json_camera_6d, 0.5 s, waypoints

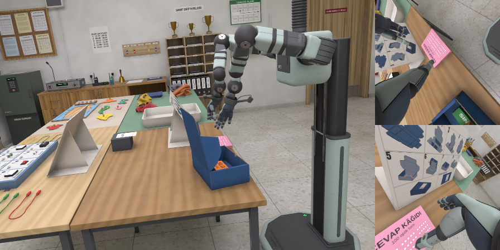R 138 -36 1692, 3 100 8, -27 -7 96, 81, tips 13 -11 103, 18 89 104, 3 89 106, -10 90 102. L 195 13 1447, -2 97 -23, 35 -21 -91, 25, tips 47 -87 62, 22 -121 81, 3 -129 86, -15 -121 82. Base. Camera 1355, -10 -96 -27
{"right": {"position": [0.138, -0.036, 1.692], "rotation": [-0.964, 0.049, -0.262, -0.265, -0.066, 0.962], "gripper": 0.081, "thumb": [0.013, -0.011, 0.103], "index": [0.018, 0.089, 0.104], "middle": [0.003, 0.089, 0.106], "ring": [-0.010, 0.090, 0.102]}, "left": {"position": [0.195, 0.013, 1.447], "rotation": [0.937, 0.101, 0.334, 0.348, -0.211, -0.913], "gripper": 0.025, "thumb": [0.047, -0.087, 0.062], "index": [0.022, -0.121, 0.081], "middle": [0.003, -0.129, 0.086], "ring": [-0.015, -0.121, 0.082]}, "base": [0.000, 0.000, 0.000]}

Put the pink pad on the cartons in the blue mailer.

{"right": {"position": [0.147, -0.015, 1.704], "rotation": [-0.995, 0.054, -0.084, -0.087, -0.042, 0.995], "gripper": 0.081, "thumb": [0.013, -0.011, 0.104], "index": [0.018, 0.089, 0.104], "middle": [0.003, 0.089, 0.106], "ring": [-0.010, 0.090, 0.102]}, "left": {"position": [0.206, 0.028, 1.476], "rotation": [0.968, 0.104, 0.230, 0.250, -0.287, -0.924], "gripper": 0.025, "thumb": [0.048, -0.087, 0.063], "index": [0.022, -0.121, 0.081], "middle": [0.003, -0.129, 0.086], "ring": [-0.015, -0.121, 0.081]}, "base": [0.000, 0.000, 0.000]}
